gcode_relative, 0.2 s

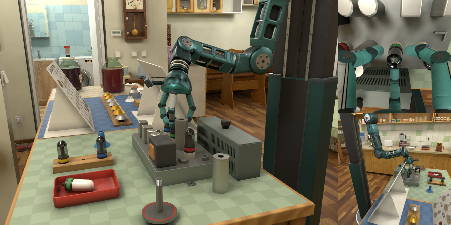R 453 -106 950, 12 2 -99, -77 -63 -11, 44, tips 0 -30 152, 26 15 152, -27 15 152. Base. Camera 1023 585 1215, -60 -76 -25, -78 63 -2

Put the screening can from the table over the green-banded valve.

G91 G1 X0.0 Y-0.2 Z24.9
